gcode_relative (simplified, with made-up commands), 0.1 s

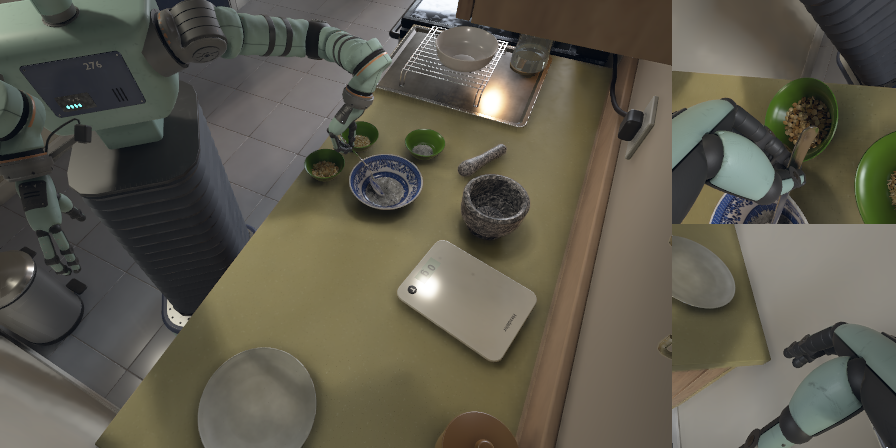R 467 19 235, 0 0 -100, 100 0 0, 81, tips 13 -10 103, 18 89 104, 3 90 105. L 212 513 78, -1 24 -97, -34 91 23, 0, tips 12 -33 103, 15 -43 104, 3 -43 104. Camera 919 364 771, -58 9 -81, 21 98 -5

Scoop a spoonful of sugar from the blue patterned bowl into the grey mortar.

T2 G91 G1 X-2.5 Y8.3 Z0.6 A-0.3 B-0.1 C0.3 S0.0
